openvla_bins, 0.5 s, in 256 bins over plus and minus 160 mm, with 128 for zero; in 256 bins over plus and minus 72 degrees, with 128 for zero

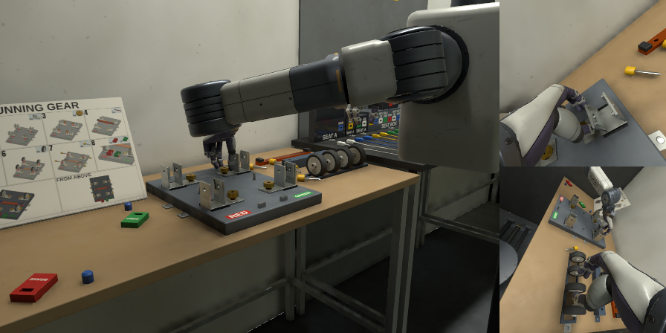R 359 -145 1206, 2 97 26, -95 10 -31, 36, tips 15 21 124, 24 73 125, 6 72 125, -10 40 66, -22 39 60. L -79 -3 1162, 2 97 26, 62 19 -76, 32, tips 23 -25 124, 23 -72 125, 6 -72 125, -10 -40 66, -22 -39 60. Base. Camera 1164, -2 -97 -25

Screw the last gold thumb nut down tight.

128 128 128 128 128 128 96 128 128 128 128 128 128 128 128 128 128 128 128 128 128 128 124 119 115 128 127 128 110 123 129 128 128 128 128 128 128 128 128 128 128 128 128 128 128 128 128
